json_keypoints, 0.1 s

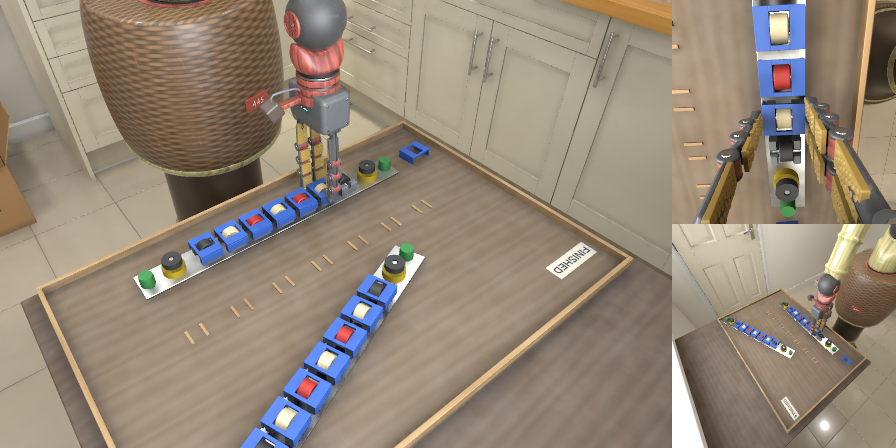R 466 -111 48, -1 0 -100, -97 24 1, 44. Base. Camera 940 -641 599, -48 57 -67, 78 63 -2
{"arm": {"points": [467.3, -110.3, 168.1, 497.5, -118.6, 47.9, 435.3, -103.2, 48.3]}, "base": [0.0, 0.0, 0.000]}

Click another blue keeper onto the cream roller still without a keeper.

{"arm": {"points": [468.0, -110.3, 171.6, 505.4, -120.3, 51.3, 428.7, -101.1, 51.9]}}
